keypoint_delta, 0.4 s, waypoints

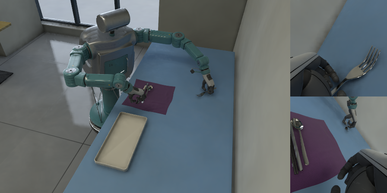R -43 978 1072, 0 100 0, 97 0 23, 8, tips 18 31 106, 18 63 108, 6 44 74. L 440 1059 1268, 0 100 0, -54 0 84, 11, tips 17 -28 106, 18 -65 107, 6 -43 74. Base. Camera 1060, 0 66 76, 100 0 0

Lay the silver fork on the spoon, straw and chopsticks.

R500499501497501497506501499t501501500i500499500m500500500 L500501500504501494496501506t500495500i500506500m500500500 B500500500
